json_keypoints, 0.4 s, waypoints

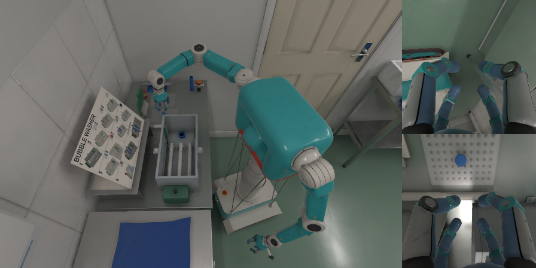R 480 -451 952, 0 2 -100, -45 89 1, 37, tips 0 -25 123, 26 0 123, 0 25 123, -25 0 123. L 176 371 413, 46 -15 -88, 57 80 16, 40, tips 0 27 123, 26 0 123, 0 -26 123, -26 0 123. Base. Camera 533 473 1883, -18 -56 -81, -95 32 -1
{"right": {"points": [480.0, -452.9, 1071.7, 493.1, -476.6, 951.3, 467.3, -425.3, 952.1], "thumb": [0.0, -25.3, 123.3], "index": [25.7, 0.0, 123.3], "middle": [0.0, 25.5, 123.3], "ring": [-25.3, 0.0, 123.1]}, "left": {"points": [121.0, 388.4, 518.6, 193.0, 394.8, 418.2, 158.9, 346.9, 408.5], "thumb": [0.0, 26.6, 123.2], "index": [26.4, 0.0, 122.8], "middle": [0.0, -26.4, 122.9], "ring": [-26.4, 0.0, 122.8]}, "base": [0.0, 0.0, 0.000]}

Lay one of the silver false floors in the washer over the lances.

{"right": {"points": [478.6, -510.0, 987.7, 492.3, -534.2, 867.4, 466.5, -482.5, 868.0], "thumb": [0.0, -25.4, 123.3], "index": [25.3, 0.0, 123.5], "middle": [0.0, 26.0, 123.8], "ring": [-25.8, 0.0, 123.7]}, "left": {"points": [121.1, 388.4, 518.5, 193.0, 394.7, 418.2, 159.1, 347.0, 408.4], "thumb": [0.0, 26.8, 122.6], "index": [26.7, 0.0, 122.9], "middle": [0.0, -26.7, 123.0], "ring": [-26.7, 0.0, 122.9]}}
